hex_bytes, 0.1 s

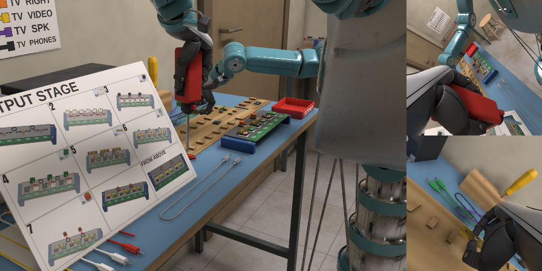R -19 412 1199, -5 100 3, -83 -6 55, 2, tips 18 34 106, 19 58 108, 6 45 63. L -25 206 800, -15 99 9, -51 0 -86, 34, tips 5 -15 123, 25 -61 125, 5 -67 126. Base. Camera 453, 0 37 93, 100 1 0

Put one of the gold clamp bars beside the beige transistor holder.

80980188B800800800FFF800800800800800800800800800800800800800800800CBD800800800800800800800800800800800800
